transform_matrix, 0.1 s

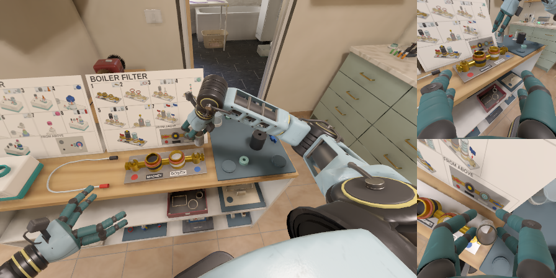R 511 -182 119, 40 8 -91, 20 -98 0, 30, tips 19 -23 131, 19 23 131, -19 25 132, -19 -24 131. L 380 145 99, 50 -81 -31, -85 -52 0, 112, tips 19 66 131, 19 -66 131, -19 -66 131, -19 66 131. Base. Head -27 49. Camera 122 -36 545, 59 -30 -75, -45 -89 0
right matrix: 0.896 0.198 0.398 0.511 0.181 -0.980 0.081 -0.182 0.407 -0.001 -0.914 0.119; gripper: 0.030; thumb: 0.019 -0.023 0.131; index: 0.019 0.023 0.131; middle: -0.019 0.025 0.132; ring: -0.019 -0.024 0.131
left matrix: 0.160 -0.852 0.499 0.380 -0.265 -0.524 -0.809 0.145 0.951 -0.003 -0.310 0.099; gripper: 0.112; thumb: 0.019 0.066 0.131; index: 0.019 -0.066 0.131; middle: -0.019 -0.066 0.131; ring: -0.019 0.066 0.131
base: 0.000 0.000 0.000
head: -0.470 0.851

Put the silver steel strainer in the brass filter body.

right matrix: 0.876 0.283 0.390 0.515 0.258 -0.959 0.117 -0.119 0.407 -0.002 -0.914 0.133; middle: -0.019 0.018 0.130; ring: -0.019 -0.018 0.130
left matrix: 0.159 -0.852 0.499 0.380 -0.265 -0.524 -0.810 0.146 0.951 -0.003 -0.309 0.099
